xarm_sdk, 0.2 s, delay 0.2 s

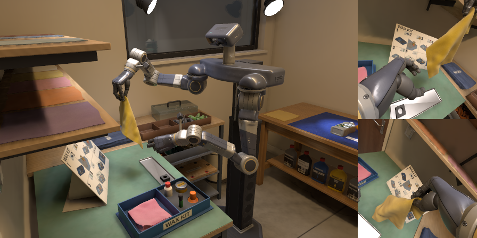R 553 -207 1233, 9 2 -100, 96 25 10, 0, tips 14 38 125, 26 49 125, 4 51 126, -10 43 56, -22 42 51. L 457 -46 1019, -8 -84 -53, -99 11 -3, 44, tips 15 -18 124, 24 -76 126, 7 -77 125, -10 -40 66, -21 -39 59. Base. Camera 955 988 1576, -49 -80 -35, -85 53 -3
right.set_servo_cartesian([552.8, -206.9, 1233.3, 174.5, 0.2, 104.3])
right.set_gripper_position(0)
right.move_thumb(14.1, 38.4, 124.8)
right.move_index(25.6, 48.5, 125.2)
right.move_middle(3.9, 50.8, 126.0)
right.move_ring(-10.1, 42.5, 56.0)
right.move_little(-21.8, 41.8, 51.0)
left.set_servo_cartesian([456.9, -45.8, 1019.0, -177.1, -57.8, -98.8])
left.set_gripper_position(387)
left.move_thumb(14.9, -17.7, 124.3)
left.move_index(24.0, -76.3, 125.7)
left.move_middle(6.6, -76.5, 125.0)
left.move_ring(-9.6, -39.9, 65.8)
left.move_little(-21.3, -39.0, 59.4)
base.move(0.0, 0.0, 0.0)

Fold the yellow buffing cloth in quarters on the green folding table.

right.set_servo_cartesian([554.4, -200.2, 1244.7, 174.0, 0.2, 112.7])
right.move_thumb(18.1, 64.2, 114.4)
right.move_index(19.9, 36.4, 119.8)
right.move_middle(5.1, 38.2, 118.7)
right.move_ring(-10.3, 42.7, 55.7)
right.move_little(-21.2, 41.0, 51.2)
left.set_servo_cartesian([456.1, -58.0, 1013.9, -184.0, -70.6, -87.4])
left.move_thumb(15.0, -17.4, 124.3)
left.move_index(24.0, -76.4, 125.6)
left.move_middle(6.6, -76.6, 124.9)
left.move_ring(-9.7, -40.4, 65.5)
left.move_little(-20.7, -38.8, 59.2)
base.move(0.0, 0.1, 0.0)
